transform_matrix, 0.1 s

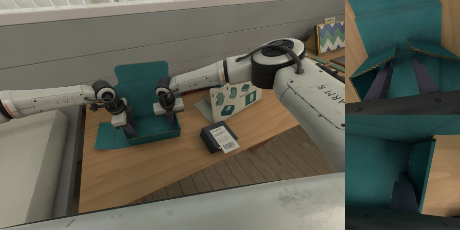R 495 -55 815, 7 -10 -99, 5 -99 10, 0. L 473 140 827, 1 -14 -99, 100 6 0, 44. Base. Head -8 52. Camera 141 -10 1340, 61 -9 -79, -14 -99 0
right matrix: 0.996 0.054 0.072 0.495 0.061 -0.993 -0.098 -0.055 0.067 0.102 -0.993 0.815; gripper: 0.000
left matrix: -0.059 0.998 0.006 0.473 0.988 0.060 -0.140 0.140 -0.140 -0.002 -0.990 0.827; gripper: 0.044
base: 0.000 0.000 0.000
head: -0.140 0.908

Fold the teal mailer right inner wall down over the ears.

right matrix: 0.996 0.052 0.073 0.494 0.059 -0.993 -0.101 -0.058 0.067 0.104 -0.992 0.795
left matrix: -0.059 0.998 0.007 0.474 0.988 0.059 -0.140 0.141 -0.141 -0.001 -0.990 0.809
